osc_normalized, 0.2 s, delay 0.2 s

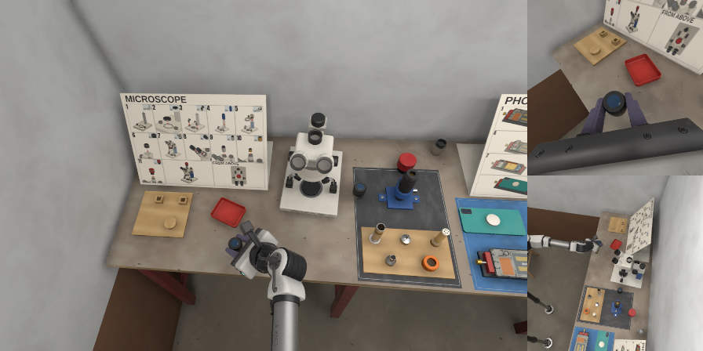R 720 432 78, 55 52 -65, 69 -72 1, 34. Base. Camera 391 339 924, 53 -1 -85, -16 -98 -8

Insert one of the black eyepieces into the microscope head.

[0.065, -0.214, 0.262, -0.003, -0.261, -0.281, 1.00, 0.000, 0.000, 0.000]
